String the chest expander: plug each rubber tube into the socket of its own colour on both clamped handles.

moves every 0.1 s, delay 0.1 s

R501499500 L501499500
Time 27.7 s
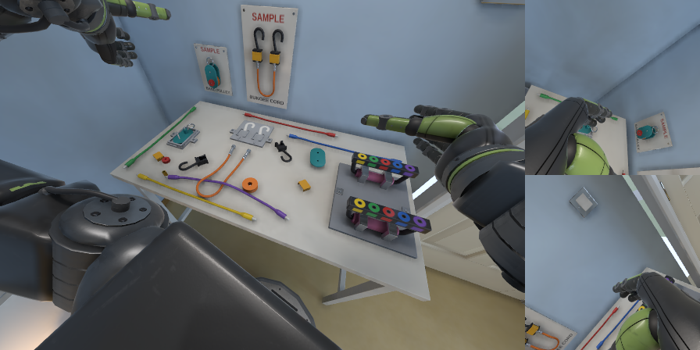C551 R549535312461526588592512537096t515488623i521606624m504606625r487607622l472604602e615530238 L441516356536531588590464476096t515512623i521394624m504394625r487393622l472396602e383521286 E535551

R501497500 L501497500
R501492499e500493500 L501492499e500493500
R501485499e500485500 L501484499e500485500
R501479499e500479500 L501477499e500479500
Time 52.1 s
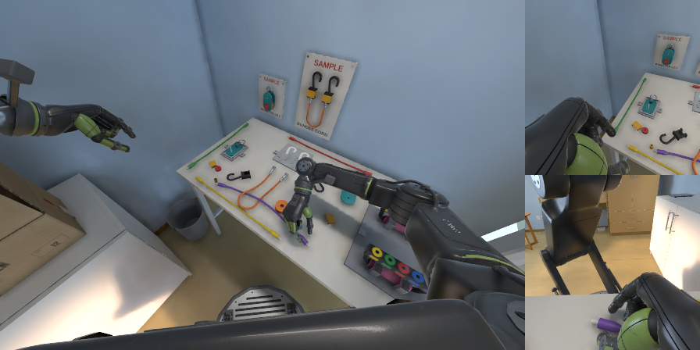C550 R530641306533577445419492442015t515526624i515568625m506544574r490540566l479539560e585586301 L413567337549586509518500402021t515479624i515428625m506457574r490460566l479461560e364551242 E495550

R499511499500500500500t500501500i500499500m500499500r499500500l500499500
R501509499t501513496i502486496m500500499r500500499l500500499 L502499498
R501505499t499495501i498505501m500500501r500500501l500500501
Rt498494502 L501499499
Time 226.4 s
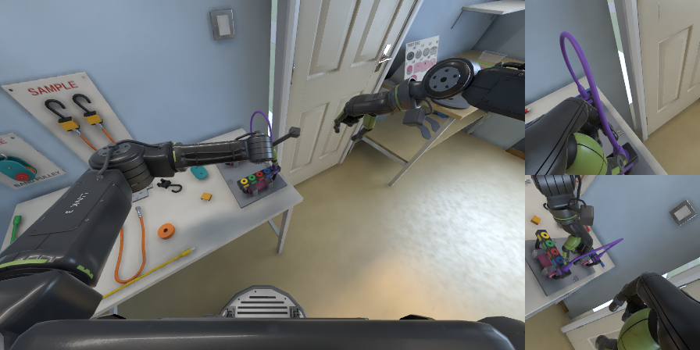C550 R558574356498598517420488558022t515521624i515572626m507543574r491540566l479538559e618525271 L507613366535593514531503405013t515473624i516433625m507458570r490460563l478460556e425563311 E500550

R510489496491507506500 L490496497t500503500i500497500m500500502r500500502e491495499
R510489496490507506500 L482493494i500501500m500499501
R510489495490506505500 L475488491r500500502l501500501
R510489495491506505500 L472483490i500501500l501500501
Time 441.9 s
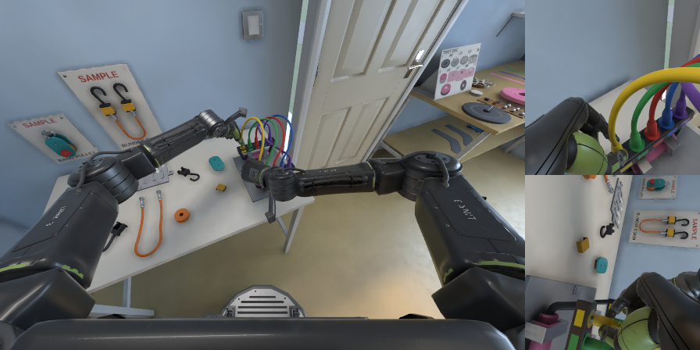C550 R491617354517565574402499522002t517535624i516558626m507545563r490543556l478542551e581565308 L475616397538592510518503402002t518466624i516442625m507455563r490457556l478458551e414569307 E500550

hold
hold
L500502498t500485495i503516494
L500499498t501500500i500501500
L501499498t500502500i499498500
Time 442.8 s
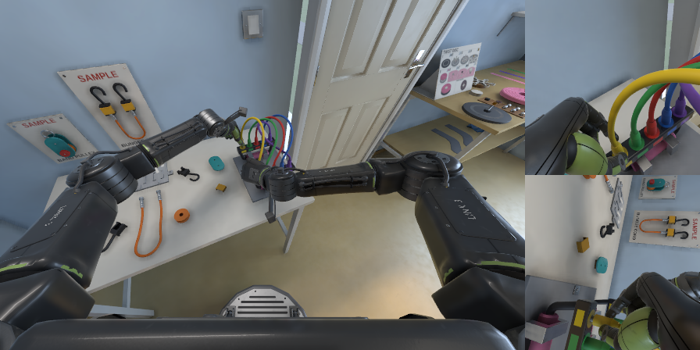C550 R491616354517565574402500522002t517535624i516558626m507545563r490543556l478542551e581565307 L475616396537592509518502402009t518470624i516437626m507455563r490457556l478458551e414569307 E500550

Lt499500500i500499499m500499504r500503503l500500503
Lt498500501i500499500m500501506r500502506l500501504
Lm500503506l501503504
Rt505532485i507468483 Lt498496500i500504500m499502507r500500507l501502506
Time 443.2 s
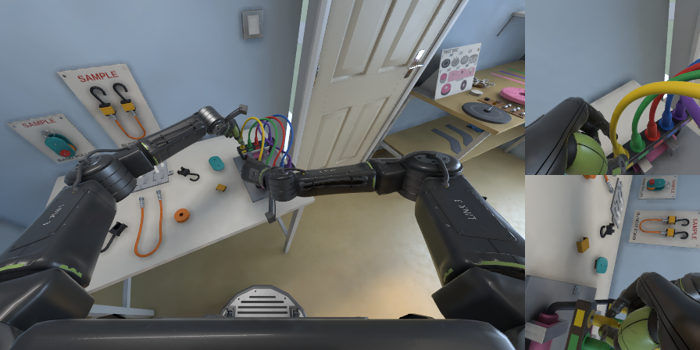C550 R491617354517565574402500522002t517535624i516558626m507545563r490543556l478542551e581565307 L475614396536593509519503402011t516471624i516435625m507456568r490460561l478459554e414568307 E500550

R502503500t505532484i507467482 L501500500t499494500i500506500
R502502500 Li500506500
R501501500 L501500500500501500500t500495500i501505500m500499501
R501500500t505532484 Lt499500500i501504500
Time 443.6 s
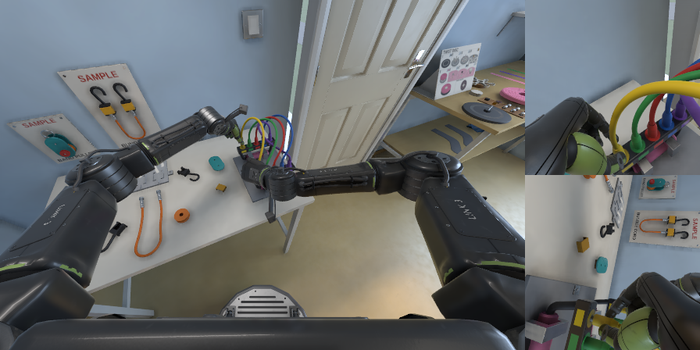C550 R491616354517565574402500522002t517535624i516558626m507545563r490543556l478542551e581565307 L475614397536593509519503402003t515467625i516440626m506457574r490460566l479461560e414568307 E500550

Lt501488496i502513496m500500499r500500499l500500499
L501500499t502475489i504525488m500500497r500500497l500500497
Lt504466483i506532481l501500497
Lt504465483i506533481m500500497r500500497
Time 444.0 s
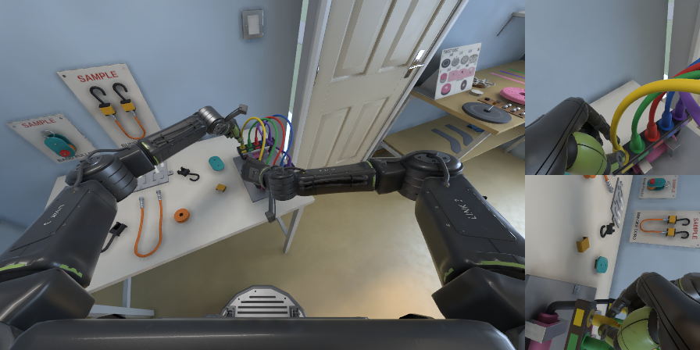C550 R491616354517565574402500522002t518535624i516558626m507545563r490543556l478542551e581565307 L475614397536593509518502402000t516465624i517443625m506456572r490460564l479461558e414568307 E500550

L500501498m500500497r500500497l501499498
L500503498t504467484m500500497r500500497l500500498
L499506498m500500497r500500497l500500498
L499508498500500500500m500500497r500500497l500500498
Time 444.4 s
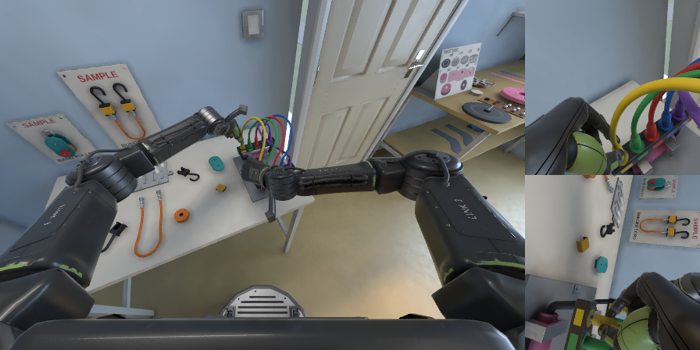C550 R491616354517565574402500522002t518535624i516558626m507545563r490543556l478542551e581565307 L475614397537593509518503402000t516464624i517443625m506456569r490460561l479460555e414568307 E500550

L499508499
Lm500500497r500499497l500499498
hold
L499508498
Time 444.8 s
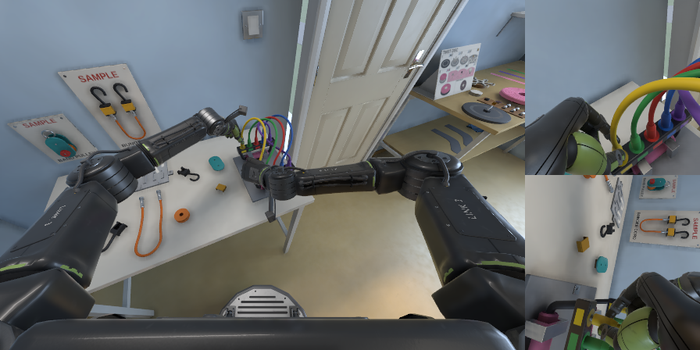C550 R491616354517565574403500522002t518535624i516558626m507545563r490543556l478542551e581565308 L475614397537592510518504402000t516464624i517443625m506456565r490459557l479459552e414569307 E500550

Lm500499498r499499499l500499499e501499501
L499510498
L498513498
Rt502532485i507466482 L498515497r500498499
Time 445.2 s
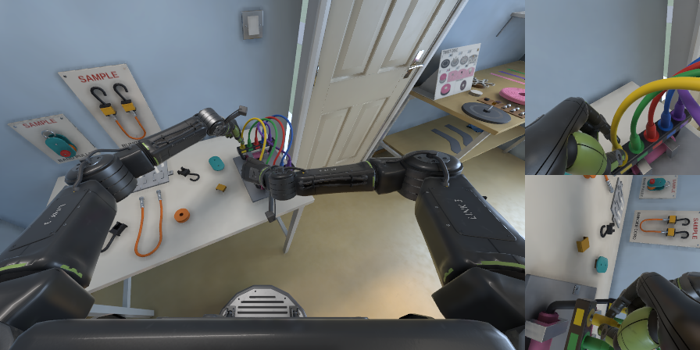C550 R491616354517565574403500522002t518535624i516558626m507545563r490543556l478542551e581565308 L475615397538592510518504402000t516464624i517443625m506455563r490458556l478458551e414568307 E500550

L497517497
L496520497
L496521497
L496521496
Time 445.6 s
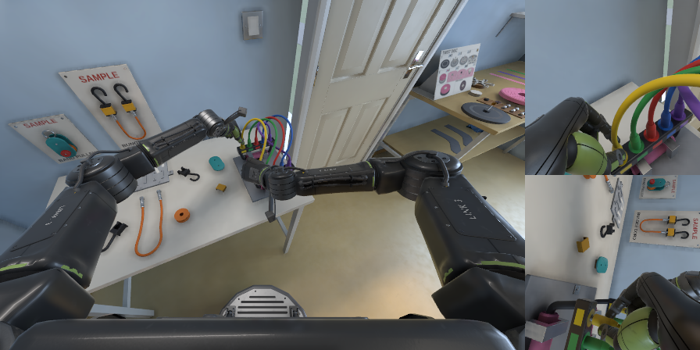C550 R491617355517565574402500522002t518535624i516558626m507545563r490543556l478542551e580565308 L475615398538592511518505402000t517464624i517443625m506455563r490457556l478458551e414569308 E500550

hold
hold
hold
L497523497
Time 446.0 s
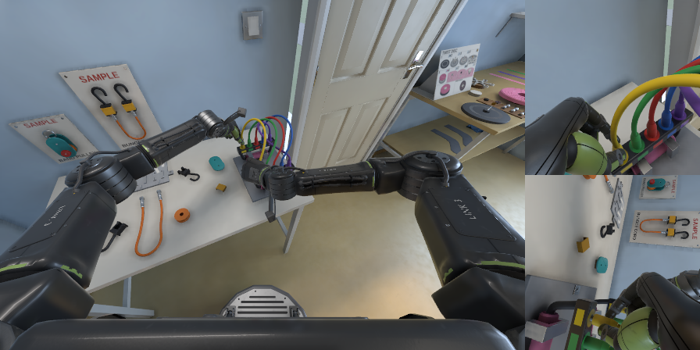C550 R491617355517565574402500522002t518535624i516558626m507545563r490543556l478542551e580565308 L475615398538592511518505402000t517464624i517443625m506455563r490457556l478458551e413569308 E500550

R500500501 L497525496
L497524496
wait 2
L498517497
L498512497
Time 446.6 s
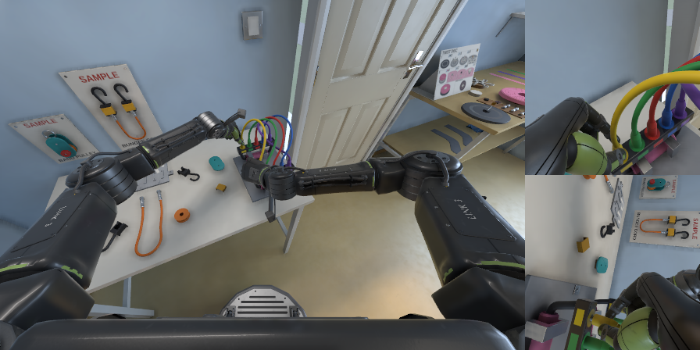C550 R491616355517565574402500522002t518535624i516558626m507545563r490543556l478542551e580565308 L474616398538592511518505402000t517463624i517443625m506455563r490457556l478458551e413569307 E500550

L499507497
L499503498
L499498498
L500495498
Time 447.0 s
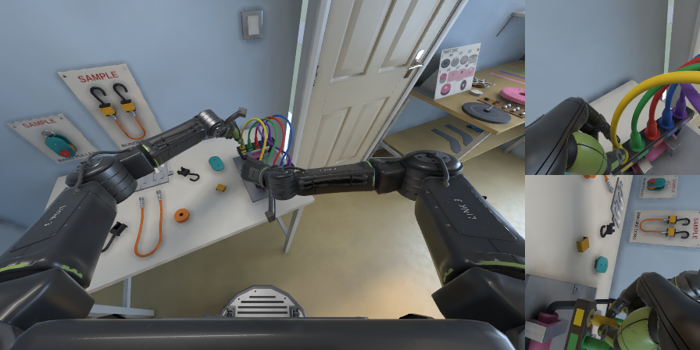C550 R491616354517565574402500522002t518535624i516558626m507545563r490543556l478542551e580565308 L474616397537592510518503402000t517464624i517443625m506455563r490457556l478458551e414569307 E500550

L500494498
hold
hold
Rt501517494i503482493 Lt503470486i505530484m500500501r500500501
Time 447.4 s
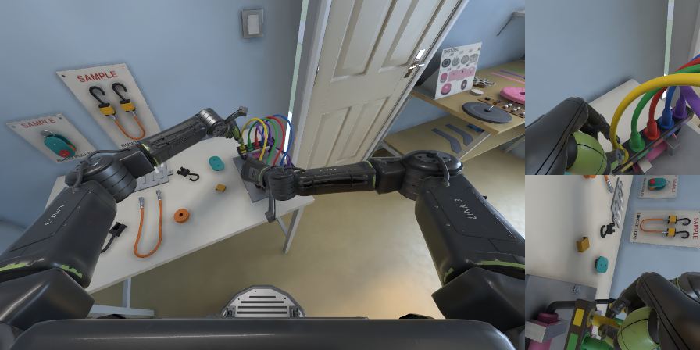C550 R491616353517565574403500522002t518535624i516558626m507545563r490543556l478542551e581565307 L475616396536593509518503402000t516464624i517443625m506455563r490457556l478458551e414568306 E500550

Rt500499500i500499500 L499495498t501485494i502515493m500500502r500501502l501501503
Rt500498500i500502500 Lt499503500i499497499m500501506r500502505l501503505
Rt500496500i500504500 Lt499510501i498490500m500501510r500502508l500502504
Rt499491500i499509499m500500502r500499502l500499501 Lt500511501i499490500
Rt498491500i499509499m500497504r500500504l501497503 Lm500500505r500501505l500500502
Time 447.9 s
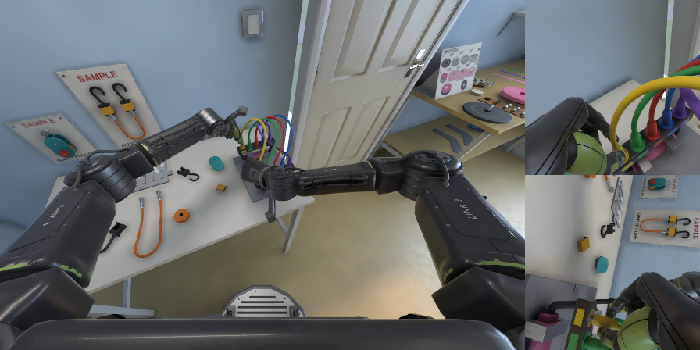C550 R491617353517565574403500522006t518532624i516561626m507545563r490543556l478542551e581565307 L474615396537593509518503402004t515467624i516439625m506456569r490459561l479461556e413568306 E500550

Rt498495500i499505500m500499507r500499504l501498505 Lt500503500i500498500r500500502
Ri500501500m500500504r500497504l500499503 Lr500500501
Rt499501500m500501505r500497504l500500502 Ll500500502
Rm500500505r500499505l500500502
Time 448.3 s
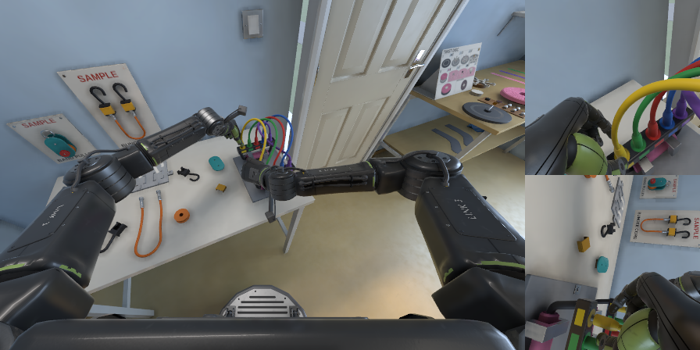C550 R491617354517565574403500522017t516524624i515569625m507543569r490541561l479539555e581565307 L474615396537593509518503402015t515474625i515432625m506456574r490460566l478461557e413568306 E500550

Lt500499500
R500499498r500500502l500500502 Ll501500501
R499497493m499500501r500500501 L496498498
R497494483l501500502 L491496497
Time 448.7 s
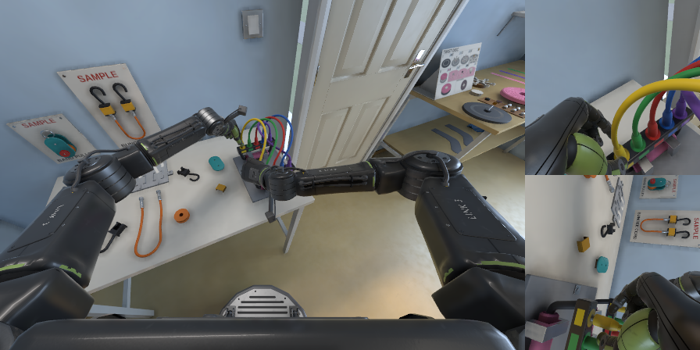C550 R491617353517565574403500522016t515525624i515569625m507543573r490540565l478539558e581565307 L474615396537593509518503402014t515474624i515432625m506456574r490459566l479461559e413568306 E500550

R502487480499501501500 L486494496
R516479484496503503500 L484493496
R531473494493505505500 L486493492
R540470502491505506500e540473484 L490493485
